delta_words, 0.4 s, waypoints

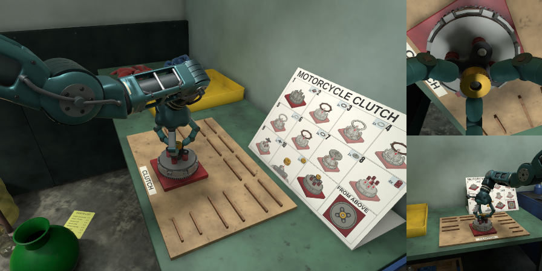R -72 445 597, 4 100 4, 85 -2 -53, 35, tips 0 -26 136, 23 13 136, -22 13 137. Base. Camera 546, 1 56 83, 100 -1 0

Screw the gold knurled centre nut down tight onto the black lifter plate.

R right 1 up 2 away 2 tipaway 1 ccw 52 tipright 9 open 1t500500500i500500500m500501500 B500500500
